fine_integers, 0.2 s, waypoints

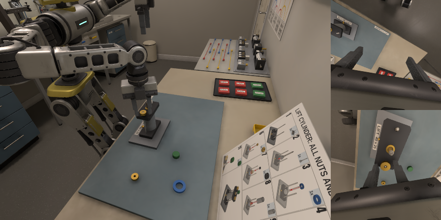R 422 -355 152, 0 0 -100, 97 24 0, 36. L 403 -26 359, 0 0 -100, 0 100 0, 110. Base. Camera 553 -843 526, -8 80 -60, 100 7 -5
42232,-35512,15153,-19372,-24722,-3,3568,40266,-2617,35868,-2,31414,-2,11000,0,0,0

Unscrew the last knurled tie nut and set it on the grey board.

42205,-35515,15149,-24778,-19301,-6,3567,40265,-2609,35879,-3,31415,-3,11000,5,1,1
